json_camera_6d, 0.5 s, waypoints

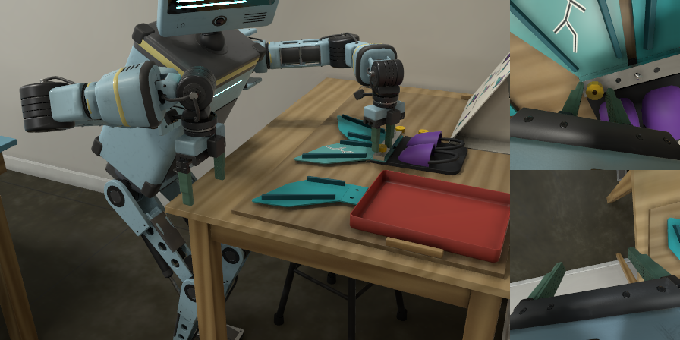R -103 32 1145, 3 90 44, 47 -40 79, 110. L 356 -69 1569, 3 90 44, 84 -26 47, 38. Base. Camera 703, -3 -90 -44
{"right": {"position": [-0.103, 0.032, 1.145], "rotation": [-0.884, -0.184, 0.430, 0.467, -0.404, 0.786], "gripper": 0.110}, "left": {"position": [0.356, -0.069, 1.569], "rotation": [-0.540, -0.351, 0.765, 0.841, -0.261, 0.473], "gripper": 0.038}, "base": [0.000, 0.000, 0.000]}

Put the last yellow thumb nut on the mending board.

{"right": {"position": [-0.103, 0.033, 1.146], "rotation": [-0.884, -0.184, 0.430, 0.467, -0.404, 0.787], "gripper": 0.110}, "left": {"position": [0.356, -0.069, 1.570], "rotation": [0.538, -0.380, 0.752, 0.842, 0.206, -0.499], "gripper": 0.038}, "base": [0.000, 0.000, 0.000]}
